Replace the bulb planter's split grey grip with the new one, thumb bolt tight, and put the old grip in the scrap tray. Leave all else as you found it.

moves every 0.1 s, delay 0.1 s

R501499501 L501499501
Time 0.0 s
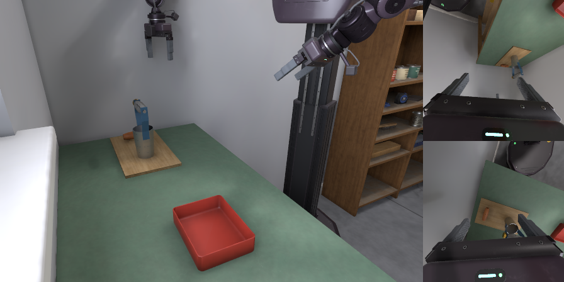C523 R449537536500600500577500436110e491411570 L556541454440567545431487429110e671474424

B502503502
B507510506
L502500499 B513520512
B520530518
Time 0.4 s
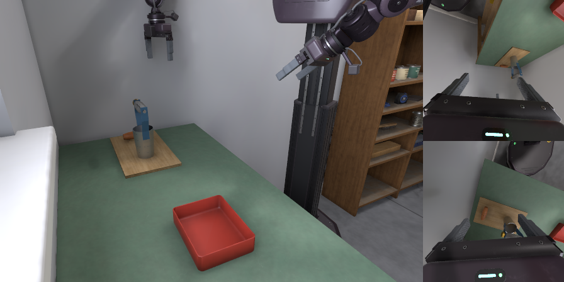C523 R450537529500600499578499438110e492412563 L559540450440567543432486427110e675474420

B525539524
R504498495 B529546528
B531550530
B533552531
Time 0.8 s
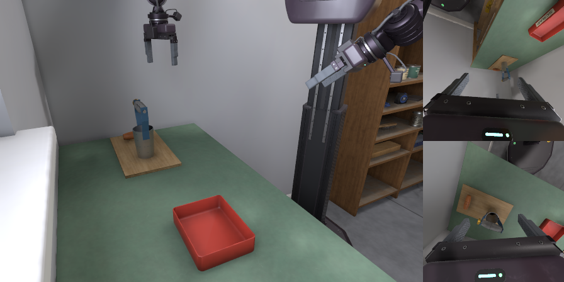C523 R459537492500600500583500444110e498411532 L575541422436567539439487422110e692474405

B533553532
B532551531
B530547528
B527541525
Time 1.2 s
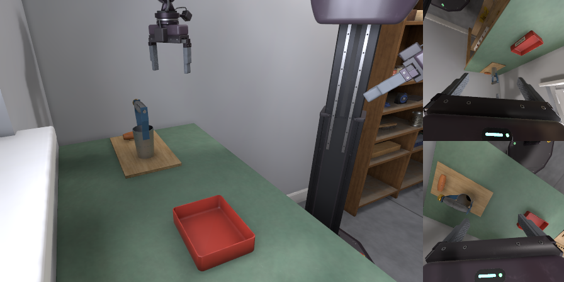C523 R473537454500600500588500452110e507411497 L595541395433567532447487417110e713474388

B522535521
B516526516
B510516510
B504506504
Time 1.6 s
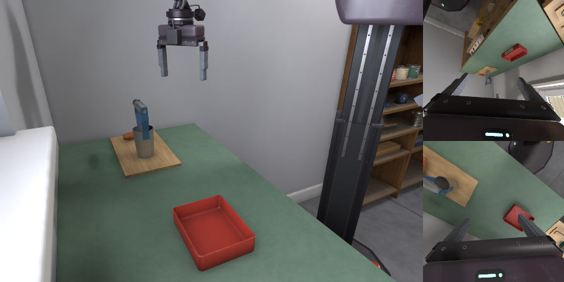C523 R483537433500600501590501457110e514411479 L607541381431566529451487414110e725474381

hold
hold
hold
hold
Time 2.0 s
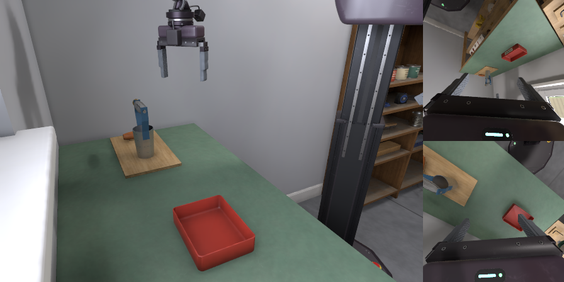C523 R481537435500600500590500457110e514411478 L606540383432567529451487414110e725474381

hold
hold
hold
hold
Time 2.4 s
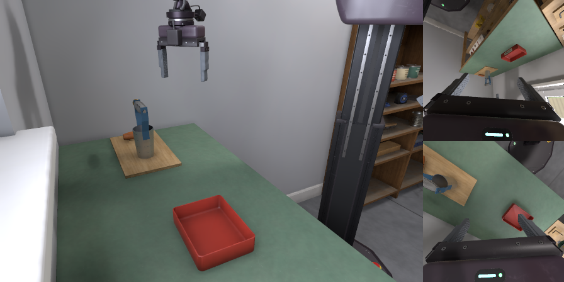C523 R482537433500600500590500457110e514411478 L607541381431567529451487414110e725474381

hold
hold
R501502500 L501502500
R501507500e499509497 L501507500e498508499
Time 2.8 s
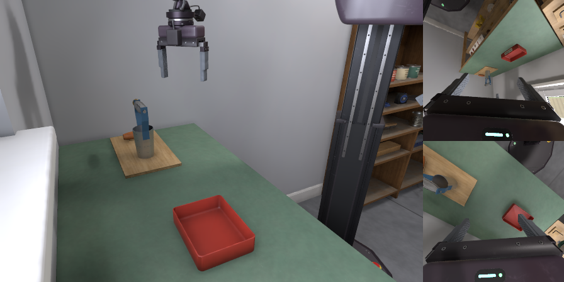C523 R482537434500600500590500457110e514412478 L606541382431567529451487414110e725474380

R501512500e500514498 L501513500e499515499
R501516501e500518499 L501517501e499519499
R501520501e499521498 L501520501e499520499
R501524502e497524497 L501524501e498523499
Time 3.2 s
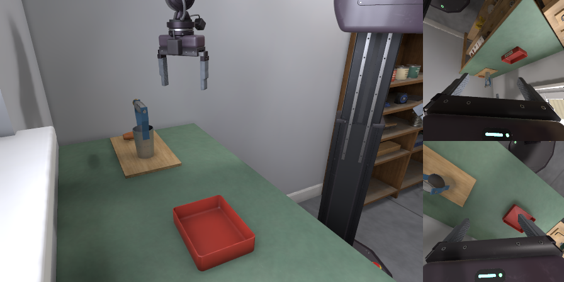C523 R482545434500600500590500457110e514419478 L606549382431567529451487414110e725482380

R501522501e498523497 L501522501e498522499
R501521501e499522497 L501521501e498521499
R501520501e499521498 L501520500e499521499
R501518501e500520498 L501518501e499520499
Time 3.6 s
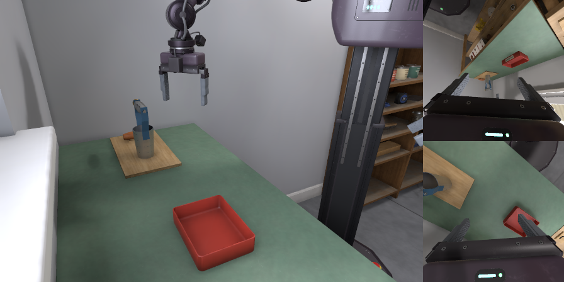C523 R482555434500600500590500457110e513429477 L606559382431567529451487414110e724491380

R501518501e500520498 L501518501e499520499
R501517501e500520498 L501518501e499520499
R501518501e499521498 L501519501e498520499
R501518501e499520498 L501519501e499520499
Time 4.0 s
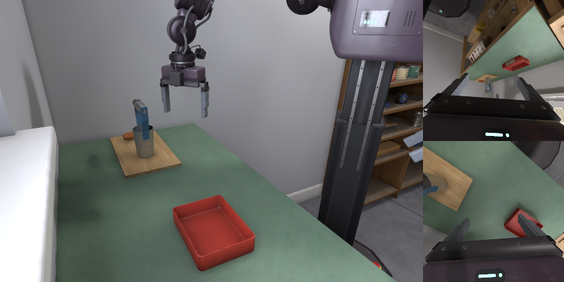C523 R482564434500600500590500457110e513438478 L606568382431567529451487414110e724500380

R501518501e500520498 L501518500e499519499
R501518501e500521498 L501518500e499520499
R501519501e500521498 L501519501e499521499
R501521501e499522498 L501521501e498522499
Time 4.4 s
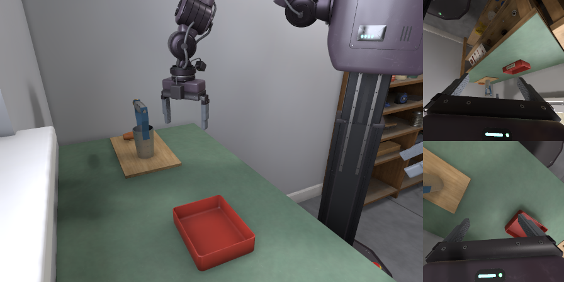C523 R482573434500600500590500457110e514447478 L606576382431567529451487414110e724509380

R501520501e499522498 L501520501e498521499
R501519500e499521498 L501520501e499521499
R501518500e500520498 L501519501e499520499
R501519501e499521498 L501520501e498521499
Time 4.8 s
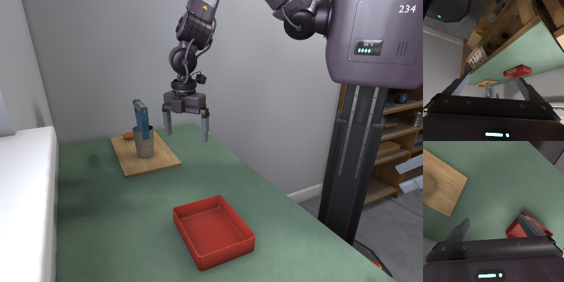C523 R482582434500600500590500457110e513456477 L606586382431567529451487414110e724518380

R501519501e499521498 L500519500e498520499
R501517501e500519498 L500517500e499519499
R501513501e502516499 L501513501e500518499
R501507501e502512500 L501508501e500513500
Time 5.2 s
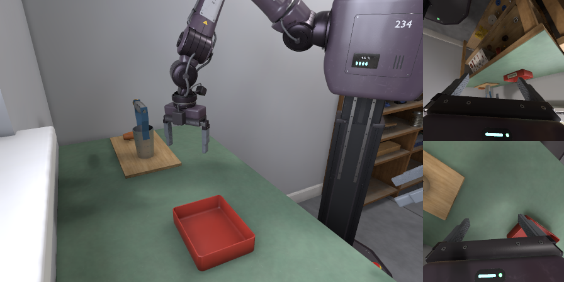C523 R482590434500600500590500457110e514464478 L606593382431567529451487414110e725526380

R501502501e501506499
L501500501
hold
hold
hold
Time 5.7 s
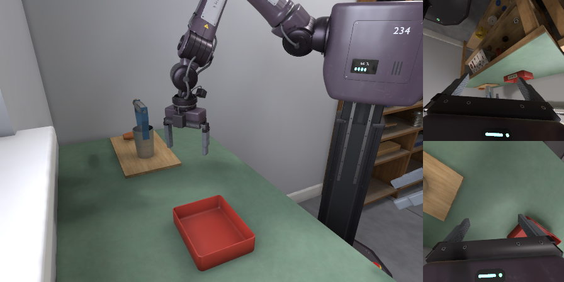C523 R482590434500600500590500457110e514465478 L606594382431567529451487414110e725527380

R496496506502497501500e499501501 L496498501499503502500
R490491513504493502500e499501503 L491495502498506504500
R483487519507490502500e500500504 L485492502497508505500
R479484524509487503460e500500502 L480491503496511507460
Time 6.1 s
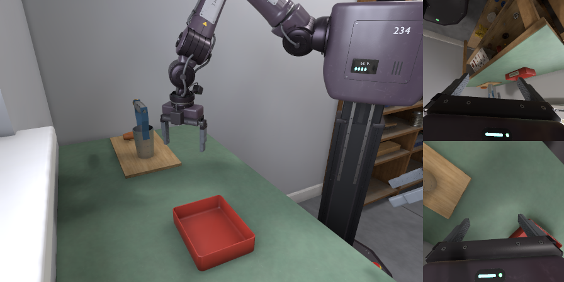C523 R478587439498600506594504466110e514465480 L602592382431564533445482418110e722529378

R477482525510486503460e500499501 L476489504495513509460
R477482526510485503460e500500499 L474488505495514511460
R477482526511485502500e499501498 L474489505495514512460
R477481526511486502500e498502497 L474489505494514512460
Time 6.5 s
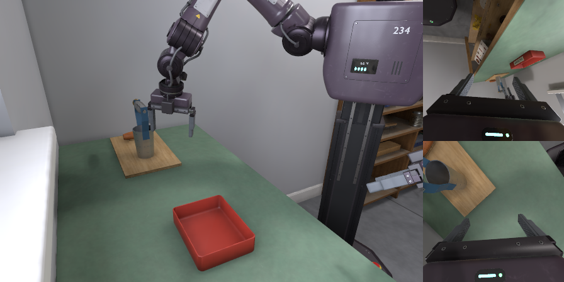C523 R467579450491598520599511489096e515464481 L591587384429556543433467433074e712532372

R477482525511486501470e498503496 L474488505494514512472
R477482525512486501500e497504495 L474489506494513513500
R477482525512486500500e496505495 L474490507494513514500
R478482524512486500500e496506495 L475491507495513514500e473499489
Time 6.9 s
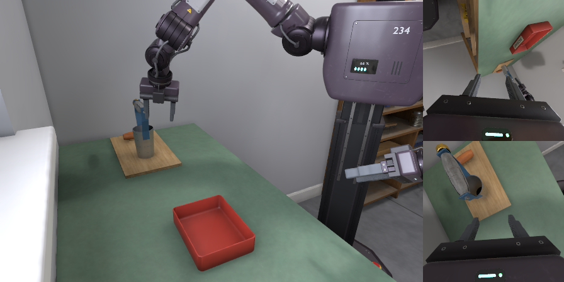C523 R456571461484593534598512513066e514465481 L578583386429546553430447452046e701535367

R478482524512486499500e495506494 L476492508495512514500e472483485
R478481524513487499500e497504489 L477492508495511514500e471472484
R478482523513488499500 L481493506495509512500e473475488
R480483521512489498500e499503485 L486495505496507510500e476482492
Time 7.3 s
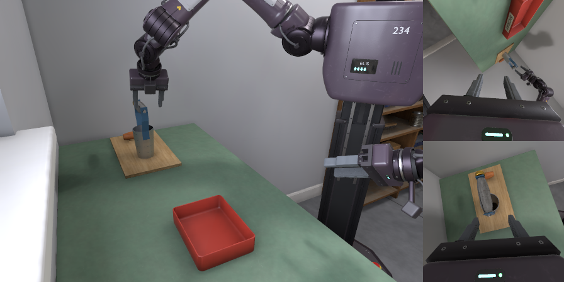C523 R445564471478585547594505534066e513467478 L568580389431537562435431469046e689525361

R486486516509491498500e496505493 L490496504498505508500e482489495
R491491511506494499500 L494497504499503506500e487494497
R496495506503497500500 L498498503499502503500
R500497502
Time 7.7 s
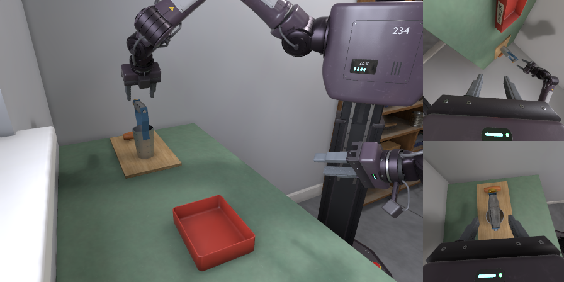C523 R440560476475581553590499544066e512468476 L564579391432532566440424475046e683521360

L501499500
hold
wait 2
R502499501 L502499501
R503498501 L503499501
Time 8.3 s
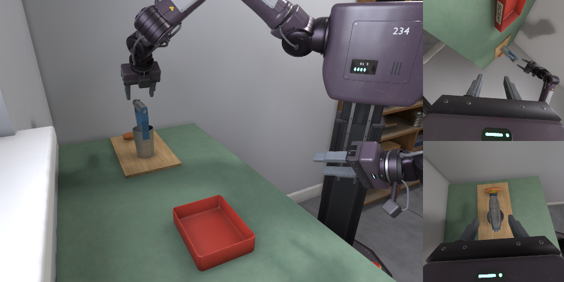C523 R440560476475581553590499544066e512468477 L564578391432532566440424475046e683521360

hold
hold
R502499501
hold
hold
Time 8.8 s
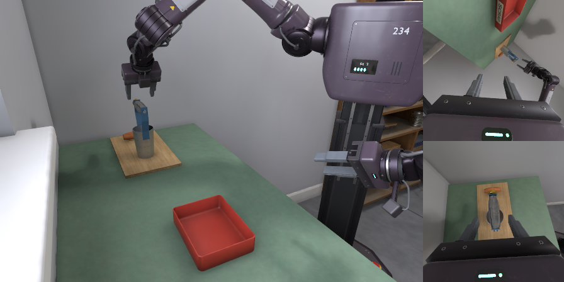C523 R440560476475581553590499544066e513467477 L564578391432532566440424475046e684521360

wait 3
R500506505
R499514509500499500500
R498519513
R497521515
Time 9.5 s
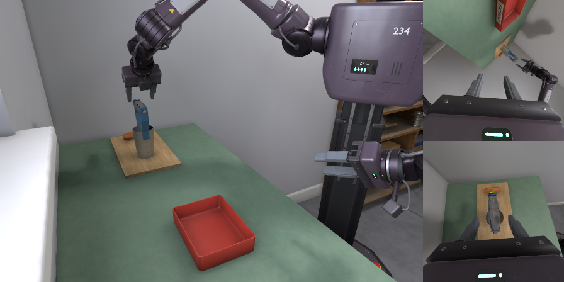C523 R440564479475581553590499544066e511470479 L564578391432532566440424475046e683521360

R496517513
R497513510
R499509507
R500507506
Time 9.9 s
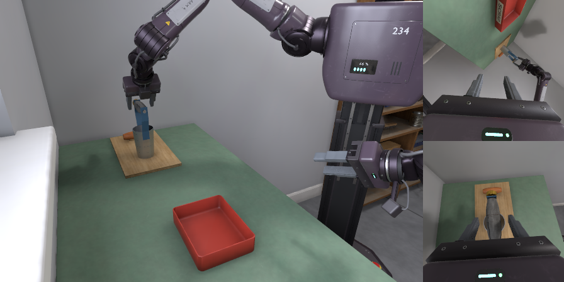C523 R438572484475581553590499544066e508473480 L564578391432532566440424475046e684521360

R500503504
hold
hold
R502499500500500500460
